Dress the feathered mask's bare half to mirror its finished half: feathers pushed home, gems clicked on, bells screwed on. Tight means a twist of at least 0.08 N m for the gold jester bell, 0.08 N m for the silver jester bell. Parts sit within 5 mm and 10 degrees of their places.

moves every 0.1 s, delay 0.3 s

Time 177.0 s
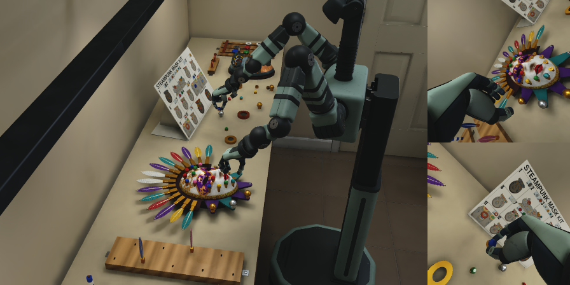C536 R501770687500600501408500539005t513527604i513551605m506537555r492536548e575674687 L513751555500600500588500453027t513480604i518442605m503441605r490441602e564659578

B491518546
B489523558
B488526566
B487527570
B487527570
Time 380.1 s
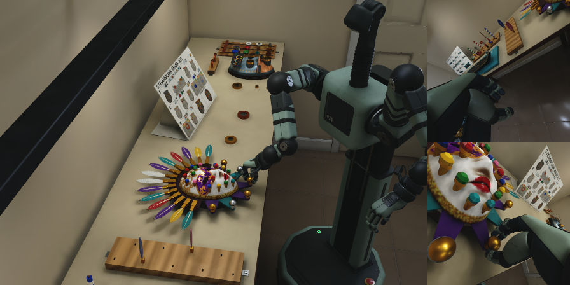C536 R531795595499600500442500581024t511520604i521557605m506557605r492537547e555700614 L618751492500600500594500534027t513480604i518442605m503441605r490441602e635659546

R500491501t501497500i500503500m500503500r500499504
R501481501t501496500i500504500m500504500e507485502
R501471503500499500500r500499502e512474505
R500465508500498500500t500498500
R498467523500494500500
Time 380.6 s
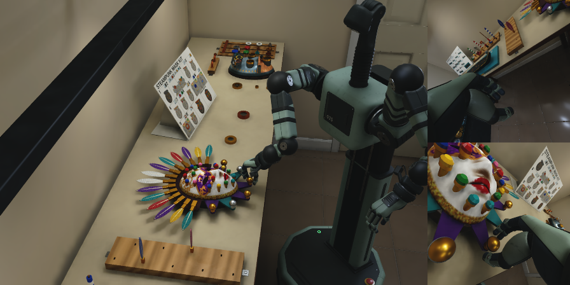C536 R531794595499600500442500581037t512514604i520564605m505564605r492535553e555699614 L618751492500600500594500534027t513480604i518442605m503441605r490441602e635659546

R496474540500490500500
R493483551500487500500e492467540
R493489555500485499500e497470539
R494492555501485499500
R495493552501486500500
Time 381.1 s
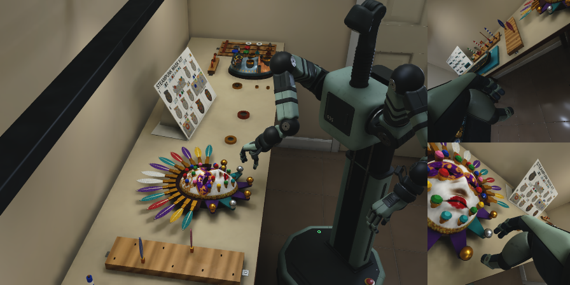C536 R529778603499600500435500576044t513511604i520567605m505568605r492534555e556682624 L618751492500600500594500534027t513480604i518442605m503441605r490441602e635659546

R496494546500488500500
R496495538500490500500
R497496529500493500500
R498497520500495500500
R500498510
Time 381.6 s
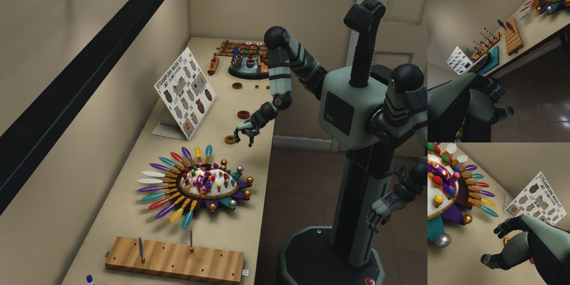C536 R525774630500600500418500557044t513511604i520567605m505568605r492534555e553670647 L618751492500600500594500534027t513480604i518442605m503441605r490441602e635659546

hold
R501500501501500500500
hold
hold
hold
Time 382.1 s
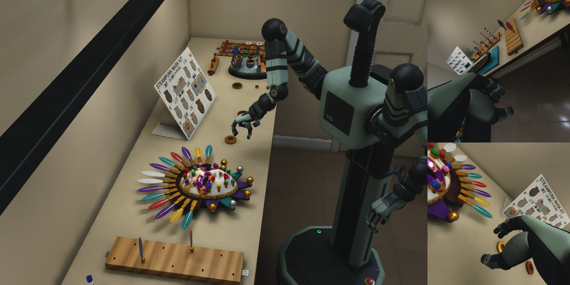C536 R524773639500600500413500550044t513511604i520567605m505568605r492534555e552667656 L618751493500600500594500534027t513480604i518442605m503441605r490441602e635659546

hold
hold
hold
hold
hold
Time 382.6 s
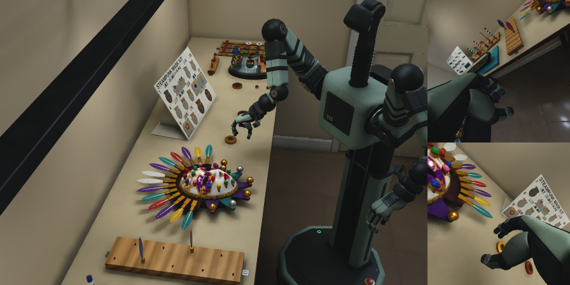C536 R524773639500600500413500550044t513511604i520567605m505568605r492534555e552668655 L618751493500600500594500534027t513480604i518442605m503441605r490441602e635659546

hold
hold
hold
hold
hold
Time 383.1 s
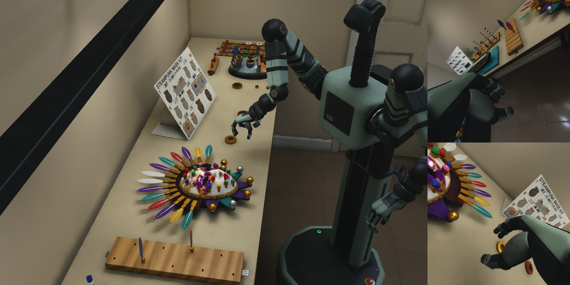C536 R524773639500600500413500550044t513511604i520567605m505568605r492534555e552668655 L618751492500600500594500534027t513480604i518442605m503441605r490441602e635659546

done
